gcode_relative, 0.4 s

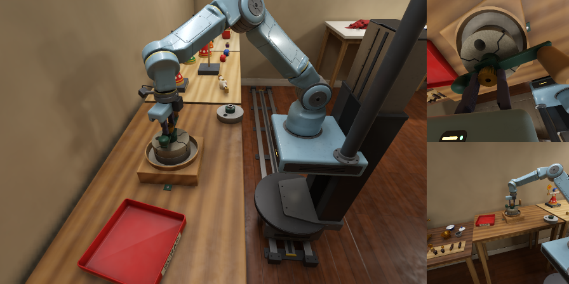R 567 278 163, 1 0 -100, -22 -98 -1, 31. Base. Camera 383 834 557, 7 -77 -64, -100 -8 -2

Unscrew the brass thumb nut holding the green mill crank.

G91 G1 X-6.4 Y0.2 Z0.0 A0.0 B0.0 C-20.8 S45.6
